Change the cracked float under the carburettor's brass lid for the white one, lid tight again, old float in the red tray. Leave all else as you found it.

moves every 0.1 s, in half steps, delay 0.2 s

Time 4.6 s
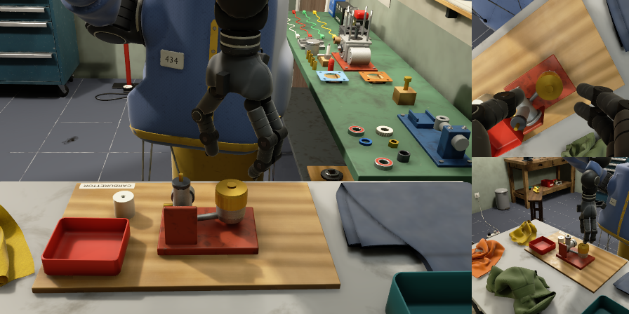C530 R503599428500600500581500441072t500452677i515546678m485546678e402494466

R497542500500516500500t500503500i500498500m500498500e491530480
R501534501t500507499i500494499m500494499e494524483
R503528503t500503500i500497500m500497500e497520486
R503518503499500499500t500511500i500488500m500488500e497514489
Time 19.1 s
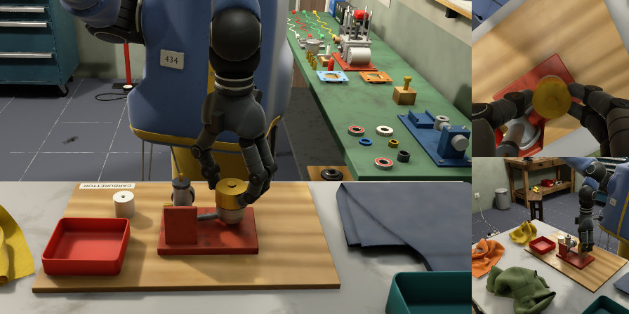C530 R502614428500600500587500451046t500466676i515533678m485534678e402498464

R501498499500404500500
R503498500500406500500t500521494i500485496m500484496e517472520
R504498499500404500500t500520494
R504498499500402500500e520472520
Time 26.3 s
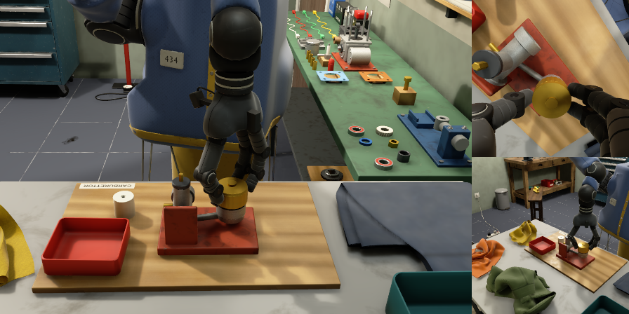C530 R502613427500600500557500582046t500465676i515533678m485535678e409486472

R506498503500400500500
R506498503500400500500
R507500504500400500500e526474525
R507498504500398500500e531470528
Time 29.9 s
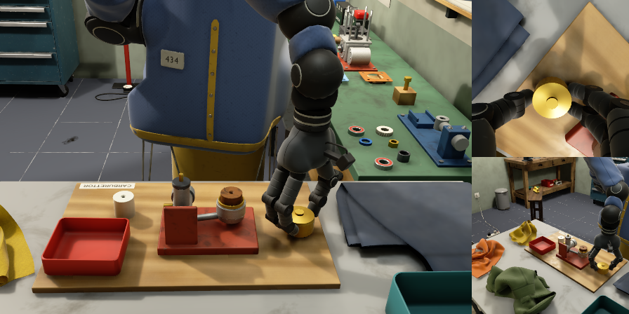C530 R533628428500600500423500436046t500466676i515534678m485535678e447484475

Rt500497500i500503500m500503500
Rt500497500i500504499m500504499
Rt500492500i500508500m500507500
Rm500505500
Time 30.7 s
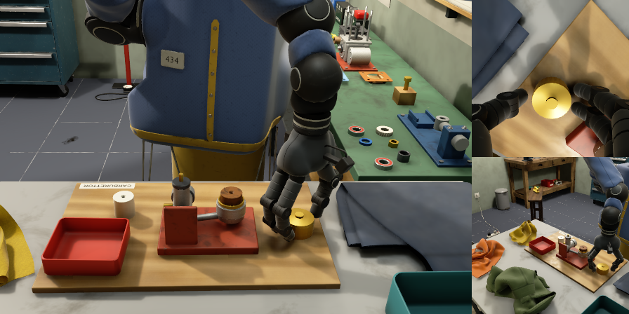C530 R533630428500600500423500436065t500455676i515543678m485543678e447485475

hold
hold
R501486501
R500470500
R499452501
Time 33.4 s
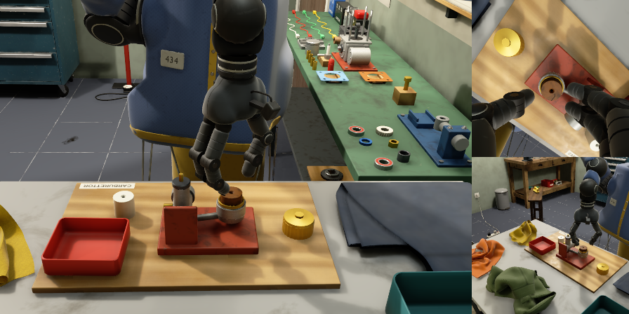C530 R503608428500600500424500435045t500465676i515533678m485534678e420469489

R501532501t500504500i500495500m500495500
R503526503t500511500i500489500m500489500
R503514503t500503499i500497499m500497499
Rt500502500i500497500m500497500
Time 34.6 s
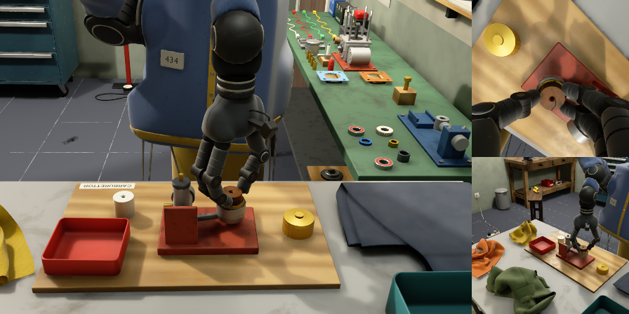C530 R503615428500600500424500435028t500474676i515525678m485525678e421472485

R501462501500502500500
R500458500
R492446497500504500500
R480432494501508501500
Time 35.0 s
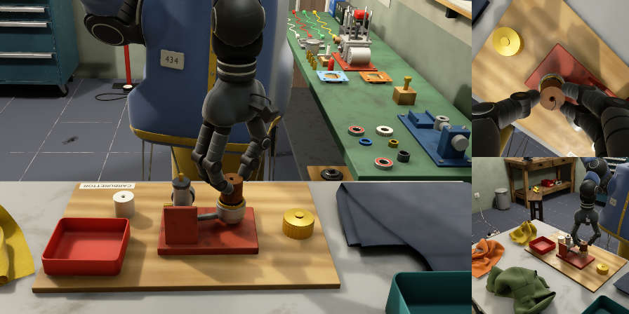C530 R502606428500600500423500436028t500475676i515525678m485525678e419469489

R458428486501510501500e475472537
R435434478500510500500
R417454470500510500500
R405476468501512501500
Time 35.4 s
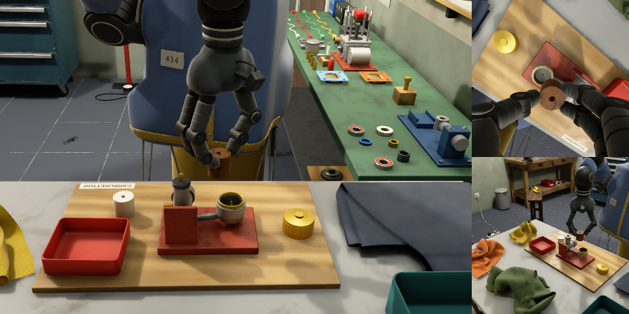C530 R495593426500600500420500440028t500474676i515525678m485525678e415464495

R402496465501512501500
R407510466499512501500e439518490
R408526468499510501500e432532475
R409540469500510503500e439534473
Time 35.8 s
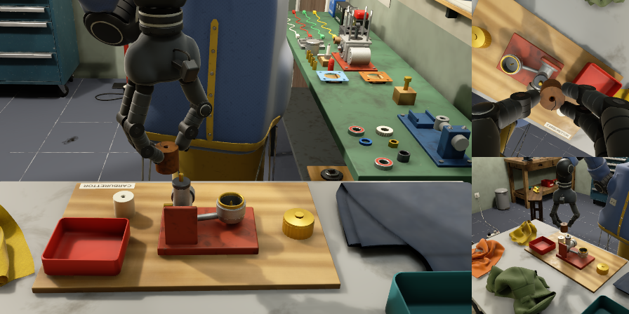C530 R474590418501600501415501448028t500474676i515525678m485525678e403463499

R417552473500512503500e449536472
R425560476499512501500e438552461
R438562480499510501500e442554459
R450560485499508501500e449554461
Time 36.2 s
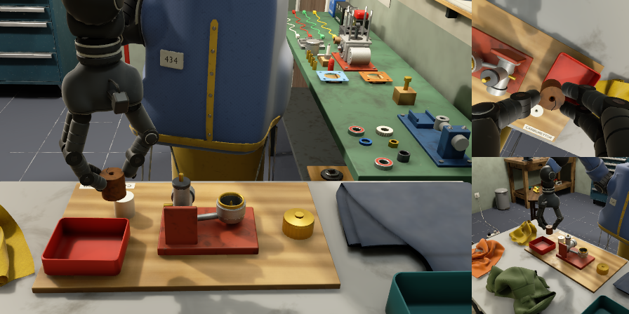C530 R454600412501600501411501455028t500474676i515525678m485525678e388470495

R467546490499506501500e455554463
R480532494499504501500e470540473
R492516497
hold
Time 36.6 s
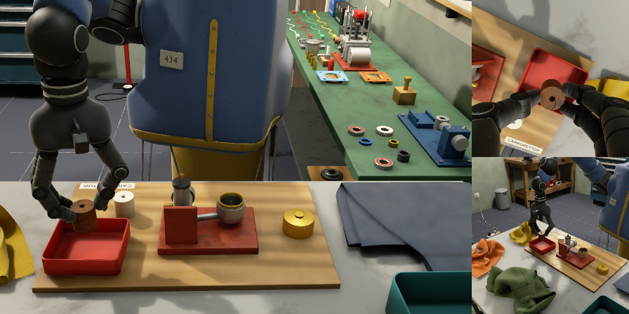C530 R444612408501600500408501461028t500474676i515525678m485525678e375481487

hold
hold
R504506501
R506516503
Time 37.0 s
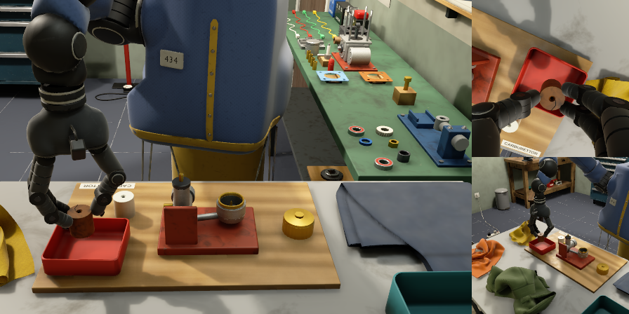C530 R443613408500600500408500461028t500474676i515525678m485525678e374483486

R506524503
R506528503
R504528501
R501526501
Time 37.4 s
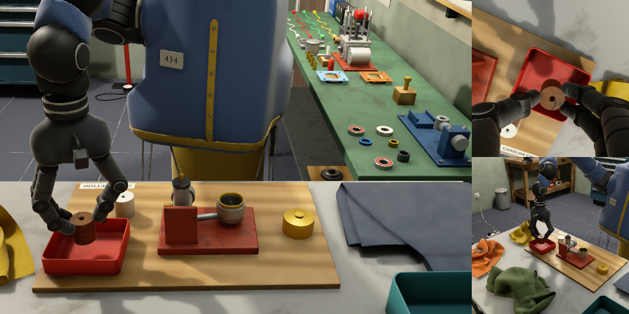C530 R443618408500600500408500461028t500474676i515525678m485525678e374485484

R501520501
R503514503t500506498i500495499m500495499
R503508503t500502500i500498500m500498500
R503504500t500499500i500501500m500501500
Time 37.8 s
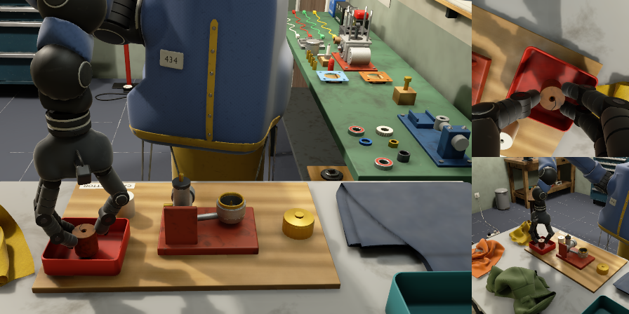C530 R444623408500600500408500461028t500474676i515525678m485525678e373488481

Rt500498500i500502500m500502500
Rt500497500i500503500m500503500
Rt500496500i500504500m500504500
Rt500495500i500505500m500505500
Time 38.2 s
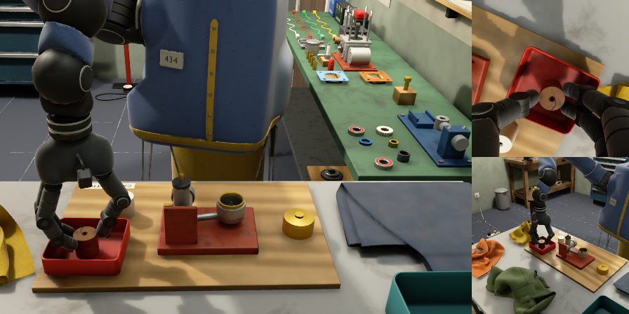C530 R444625408500600500408500461032t500472676i515526678m485527678e373489480

hold
hold
R501490501t500499500
R501480501
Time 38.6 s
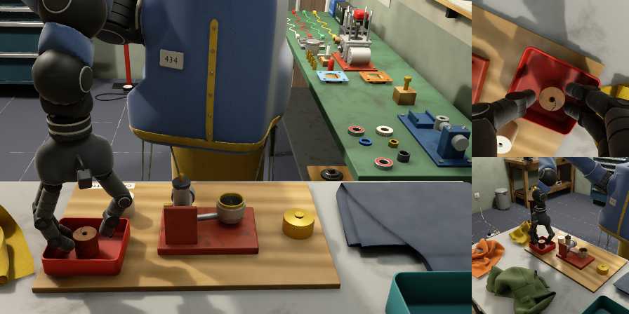C530 R444625408500600500408500461041t500467676i515531678m485531678e373489480

R504466507
R506456514t500499500i500501500m500501500
R513456533t500497500i500503500m500503500
R520464557
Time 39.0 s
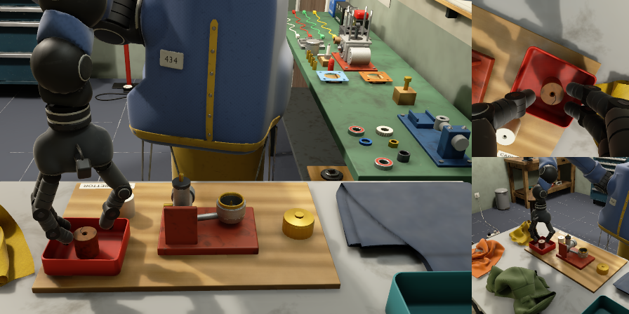C530 R444620409500600500408500461042t500467676i515532678m485532678e373487482

R526476573e493478527
R527488581
R527496578
R524504569
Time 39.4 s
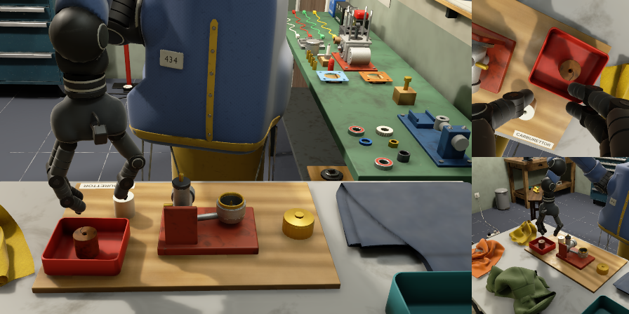C530 R448613421500600499408500461048t500464676i515535678m485535678e371482489

R520504554
R514504540
R510502524
R506502511
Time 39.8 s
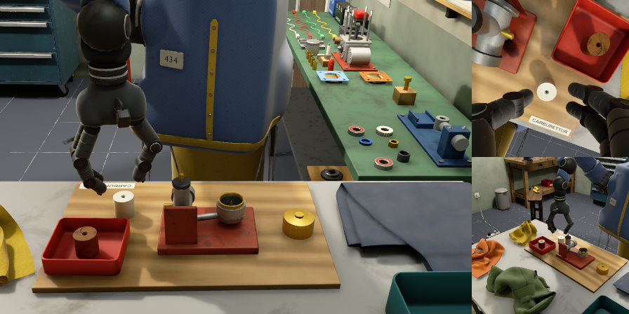C530 R453614435500600499408500461048t500464676i515535678m485535678e369480492

hold
hold
Rt500501500i500499500m500499500
R501508501t500502500i500498500m500498500e506502494
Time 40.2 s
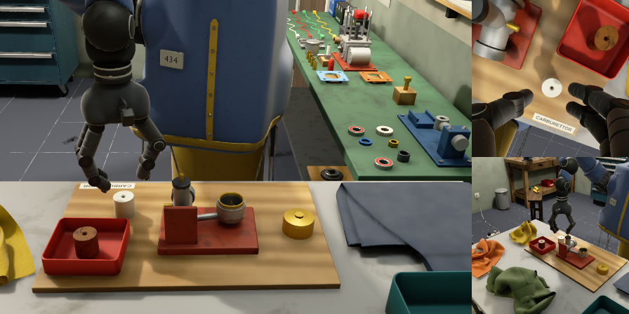C530 R453615437500600500408500461048t500464676i515535678m485535678e369480492

R501520501t500505499i500495499m500495499e506508489
R503528500t500502500i500498500m500498500
R503530500t500499500i500501500m500500499
R501528501i500502500m500501500
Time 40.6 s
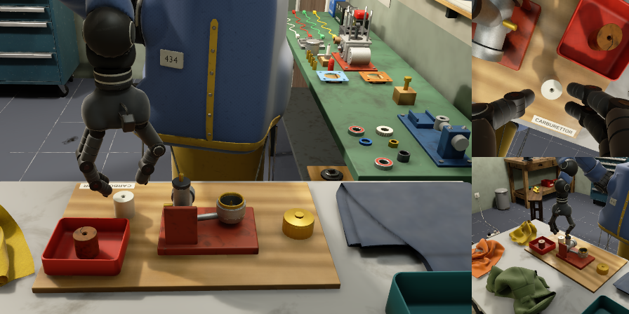C530 R453618437500600500408500461042t500467676i515532678m485532678e370480491

R501524501t500503500i500496500m500496500
R503516503t500507500i500493500m500494500
R503510503t500503500i500497500m500498500
R501504501t500502500i500498500m500498500
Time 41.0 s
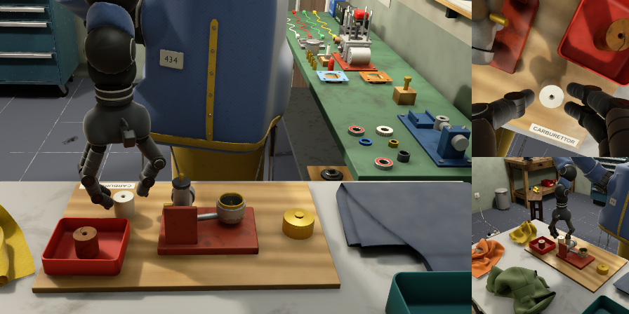C530 R453624437500600500408500461041t500467676i515531678m485531678e370484487

Rt500504500i500495500m500496500
Ri500495500
Ri500495500m500496500
Rt500501500i500499500m500499500
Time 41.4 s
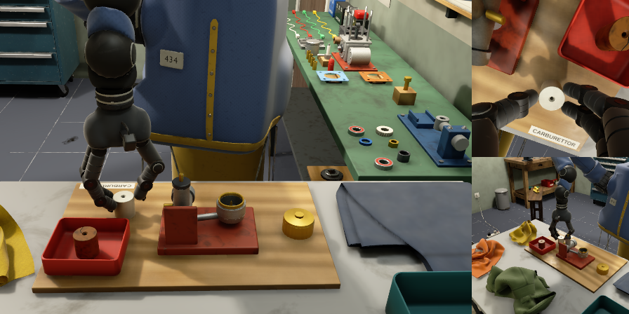C530 R453625437500600500408500461031t500472676i515526678m485526678e370485486

R503490503t500504499i500496499m500497499
R503476503t500508497i500494498m500495498
R507452501501496501500t500510497i500493497m500494498
R514430500501492501500t500510497i500492497m500493498e511466531
R530416496500490500500i500492498e523458534
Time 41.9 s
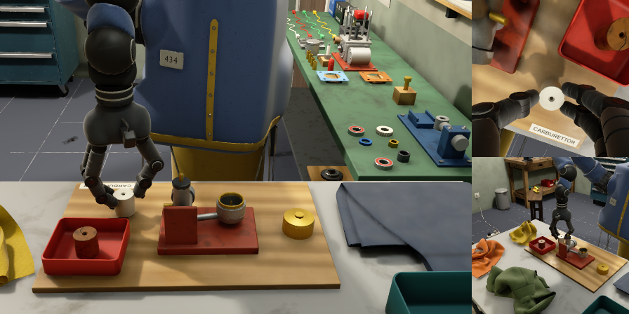C530 R453623437500600500408500461029t500473676i515525678m485525678e369484487

R547414493500488500500
R564422490500488500500
R576436489500488500500
R588450486500488500500
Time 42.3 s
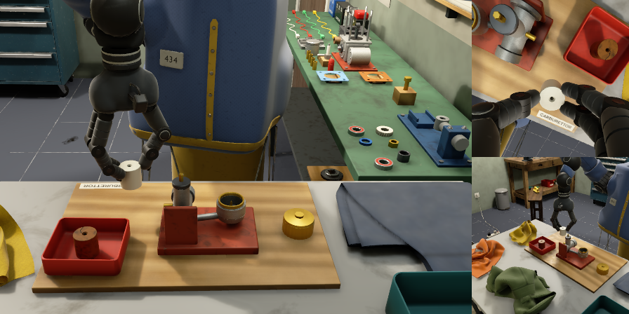C530 R459606436500600500411500454027t500474676i515524678m485525678e374475494

R592464484500488500500e581486484
R598480484500488500500
R599496486500488500500
R596516486500488500500
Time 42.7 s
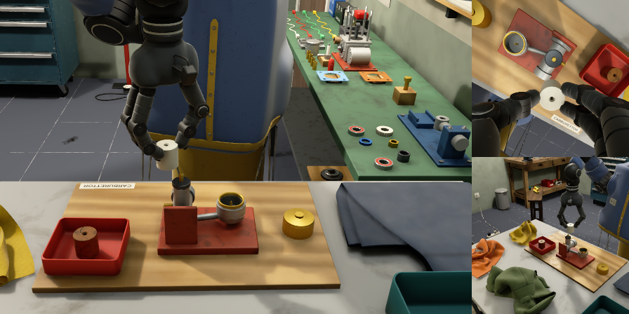C530 R477595432500600500416500446027t500474676i515524678m485525678e390470493

R589532487499488499500
R562542491499490499500
R535544496499494499500
R516534499499496499500
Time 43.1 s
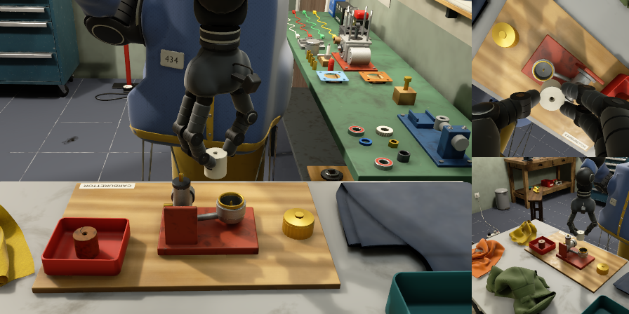C530 R498598429499600501421500438027t500474676i515524678m485525678e408473485

R504522501
R500508503
hold
R503498503
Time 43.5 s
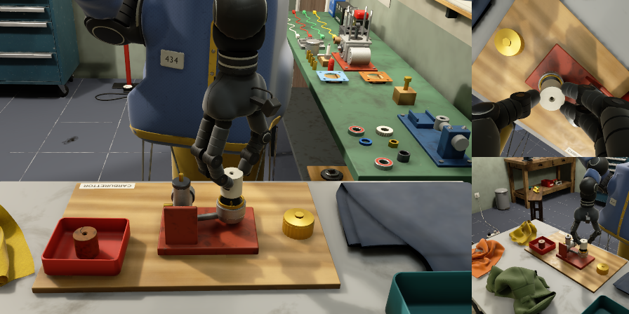C530 R503606428499600500424500436027t500474676i515524678m485525678e412477480

hold
R503500500
R503502500499500501500
R504504501497500503500
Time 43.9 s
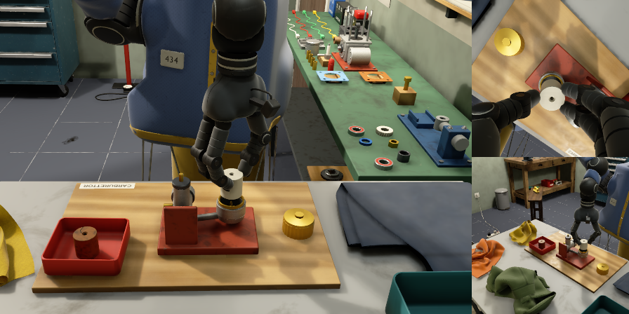C530 R503606428500600500424500436027t500474676i515524678m485525678e412477480

R504506501
R501508501
R501508501
R501508501
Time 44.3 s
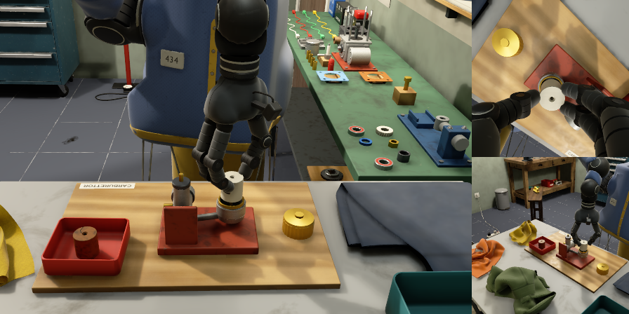C530 R503608428499600499424498436027t500474676i515524678m485525678e414477480

R503508503e506502497
R503508503
R503506503
R501508501
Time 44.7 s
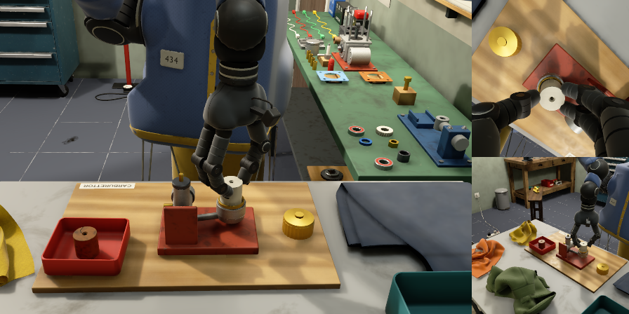C530 R503610428499600499424498436027t500474676i515524678m485525678e414478479

R503508500
R503508500
R501508501
R501508501
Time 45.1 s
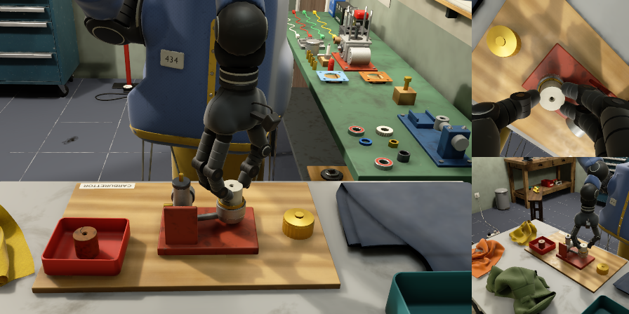C530 R503612428499600499424498436027t500474676i515524678m485525678e414478478

R501508501
R503508503t500507498i500494498m500495499
R503504503t500502500i500498500m500498500
R501502501t500499500i500501500m500501500
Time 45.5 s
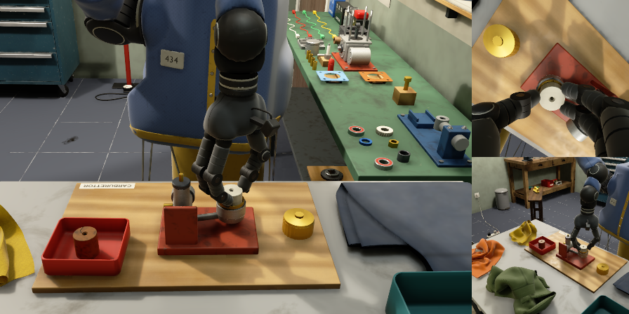C530 R503615428499600499424498436027t500474676i515524678m485525678e414480477

Rt500498500i500502500m500502500
Rt500497500i500503500m500504500
Rt500496500i500504500m500504500
Rt500495500i500506500m500505500
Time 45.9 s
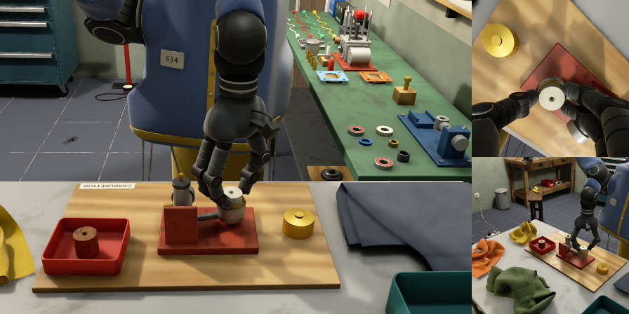C530 R503615428499600499424498436031t500472676i515526678m485526678e414480477

hold
hold
R501488501
R504476501t500496500i500504500m500504500
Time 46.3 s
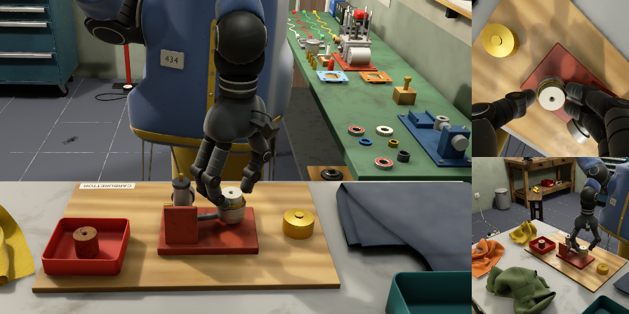C530 R503615428499600499424498436042t500467677i515532678m485531678e414480477

R508462503t500488500i500511500m500512500
R518458501
R545472503
R572494504
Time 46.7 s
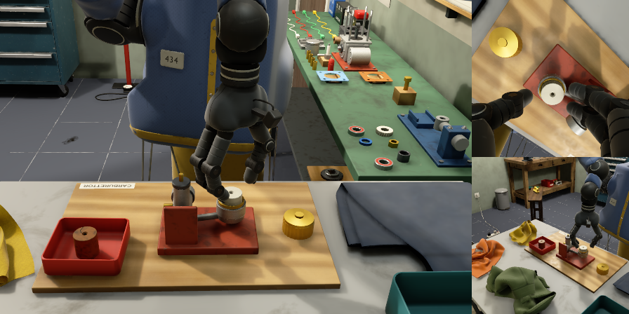C530 R504609428499600499423498436055t500460677i515538678m485538678e414478479

R588514503501500499500
R588528503i500501500
R575532504
R564532504
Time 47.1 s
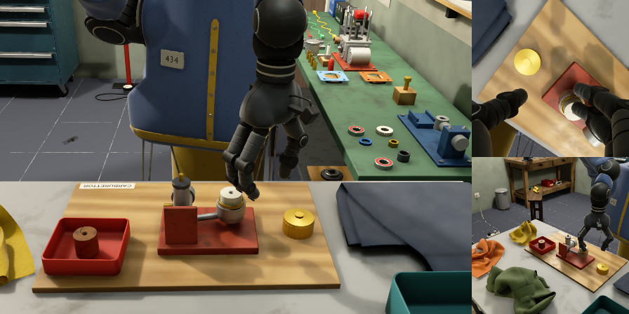C530 R521611428499600500424499436065t500455676i515543678m485543678e429481475

R547526504
R531520503500500497500
R514508503
hold
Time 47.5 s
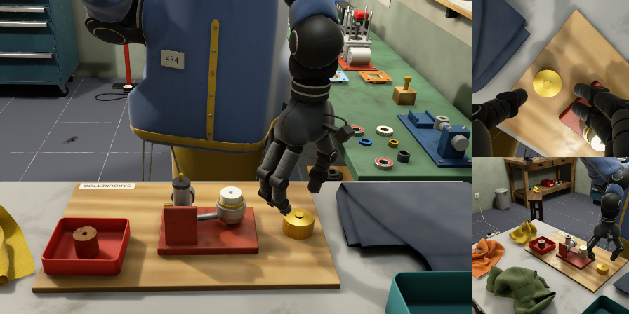C530 R532616428499600500423499436065t500455676i515543678m485543678e437485473

R500498503
R501498501
R501500501
R501510501
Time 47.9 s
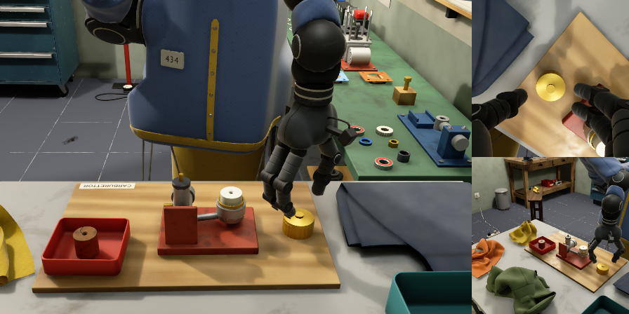C530 R533617428500600500423500436065t500455676i515543678m485543678e438486471

R501522501
R501532501
R501536501
R501534501e511516489
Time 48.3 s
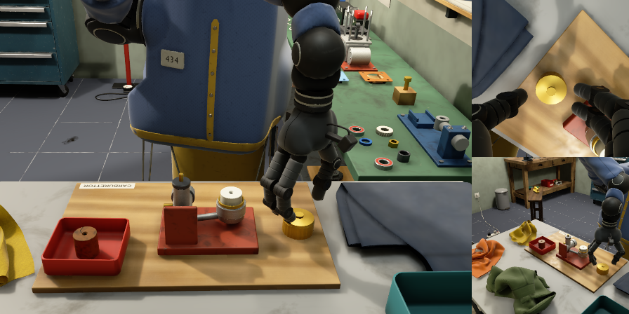C530 R533621428500600500423500436065t500455676i515543678m485543678e439488470

R500528503t500504500i500496500m500496500e510512493
R501520504t500512500i500488500m500488500e504514490
R500512503t500512500i500488500
R499506501t500502500i500498500m500498500
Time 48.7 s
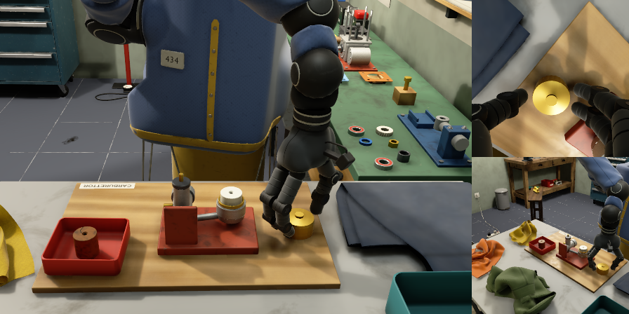C530 R533628428500600500423500436062t500457677i515542678m485542678e440491468

Rt500507498i500494498m500495499
Rt500516495i500488496m500489497
Rt500523493i500483496m500484496
Rt500521494
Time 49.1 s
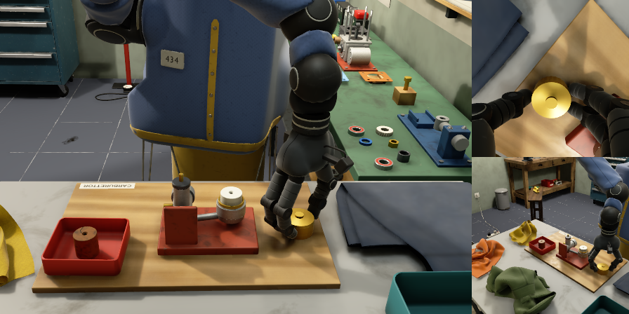C530 R533630428500600500423500436049t500464676i515535678m485535678e440492467

Rt500522494i500483496m500483496
hold
R499496501i500482496
hold
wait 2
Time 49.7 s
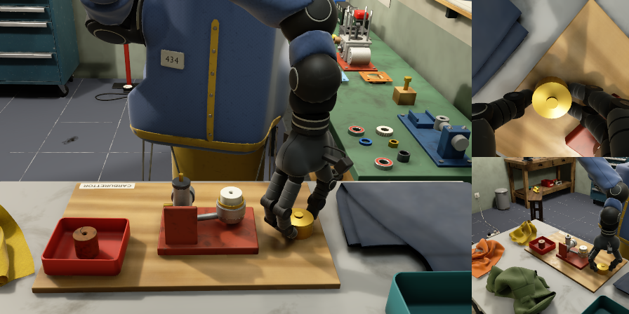C530 R533630428500600500423500436046t500466676i515534678m485534677e440492467

R501490501
R500478503
R494458503
R486440503
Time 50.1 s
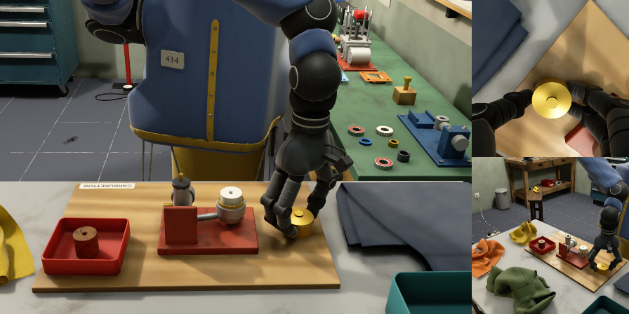C530 R533628428500600500423500436046t500465676i515534678m485534677e440492467

R469428500
R452426500
R436436499
R428448499
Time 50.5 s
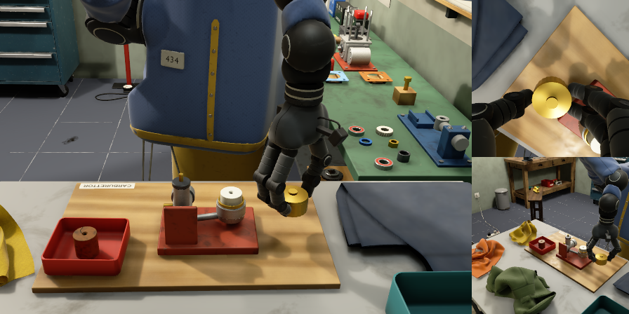C530 R528616428500600500424500436046t500465676i515534678m485534677e435485472

R422460499
R422472499
R435490500
R452504500
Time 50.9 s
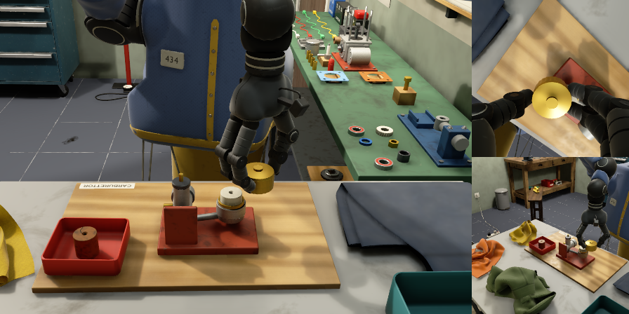C530 R511605428501600500423500436046t500465676i515534678m485534677e420478478

R476514501
R493514501
R501508501
hold
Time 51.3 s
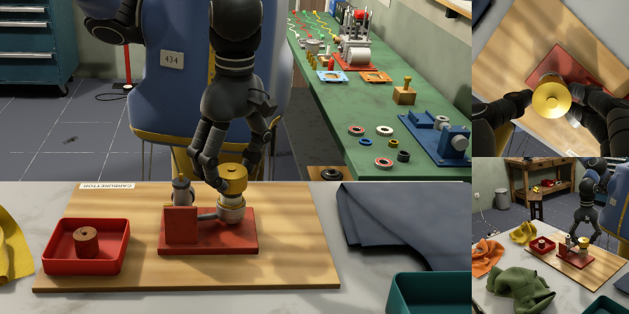C530 R502607428501600500423501436046t500465676i515534678m485534677e411477480

hold
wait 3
R506498500
hold
hold
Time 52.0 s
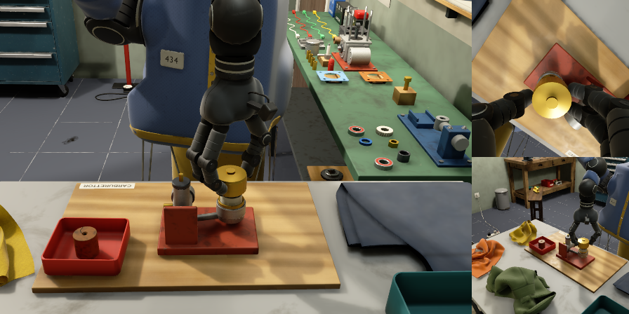C530 R502608428500600500423500436046t500465676i515534678m485534677e411478479

hold
R503504503499498499500
R503508503497498497500
R503512503
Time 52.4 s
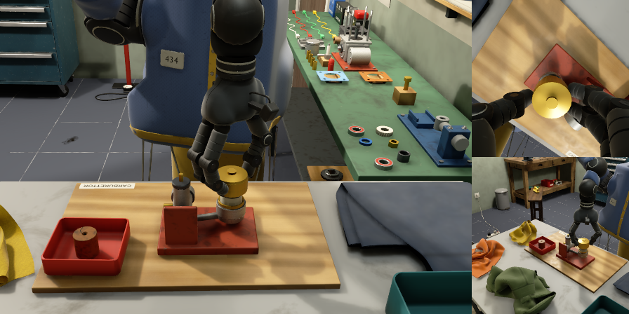C530 R502608428500600500424500436046t500465676i515534678m485534677e411478479

R501516501
R501516501e504506493
R503514503
R503510503
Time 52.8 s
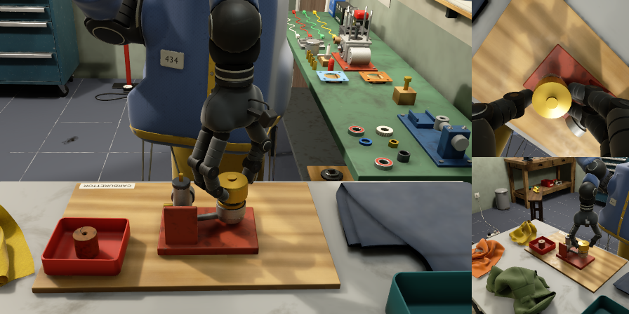C530 R502612428502600499424501435046t500465676i515534678m485534677e410479478

R501506501
R501502501
hold
hold
